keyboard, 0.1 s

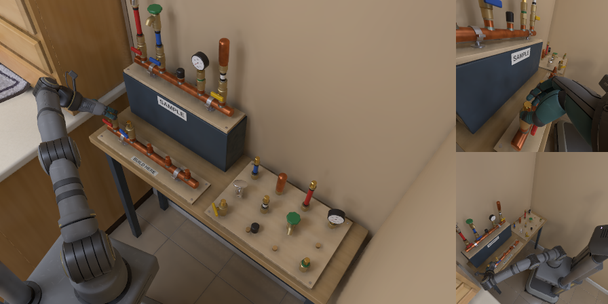R -367 970 933, 32 79 52, 86 -1 -51, 23, tips 12 22 104, 18 57 105, 1 58 105. Base. Camera 1105, 3 78 62, 100 -4 0

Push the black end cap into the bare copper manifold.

> d2 r11 s12 z12
